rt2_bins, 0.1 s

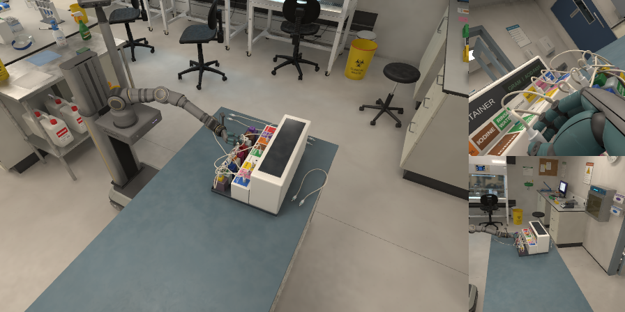R 798 92 983, 96 27 -7, 27 -96 5, 9, tips 13 28 104, 21 50 105, 6 49 105. Base. Camera 1292 -847 1977, -34 60 -72, 87 48 -1

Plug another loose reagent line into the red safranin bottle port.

0 128 128 127 128 128 128 255 128 128 128 128 128 128 128 128 128 128 128 128
